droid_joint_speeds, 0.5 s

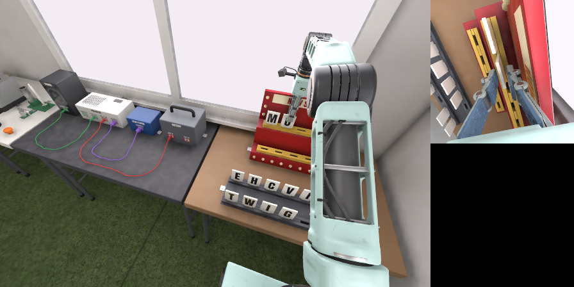R joints -11 56 -14 47 11 77 -89, 693 65 240, 1 0 -100, 100 0 1, 20. Torso joints 355. Base. Camera -5 161 751, 64 22 -74, 32 -95 0

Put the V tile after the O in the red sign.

[-0.07, -0.28, -0.09, 0.34, 0.03, -0.04, -0.07, 0.86, -0.001, 0.000, 0.000, 0.000]
